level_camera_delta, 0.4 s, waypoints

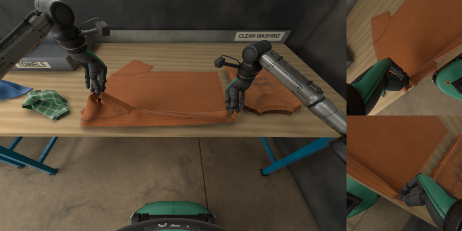R 233 413 347, 1 77 -64, 1 64 77, 0, tips 17 40 125, 23 53 126, 8 51 126, -12 47 121, -28 49 109. L -259 318 359, -5 83 -55, -8 -55 -83, 0, tips 14 -39 125, 21 -52 126, 6 -50 125, -12 -47 122, -27 -49 109. Base. Head 0 45. Camera 485, 0 79 61, 100 0 0

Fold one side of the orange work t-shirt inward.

R501505512497500500500t504539478i497477489m497487493r500500500l500500500 L501521547498498501500t506459478i497524489m499509495r500500500l500500501 B500500500
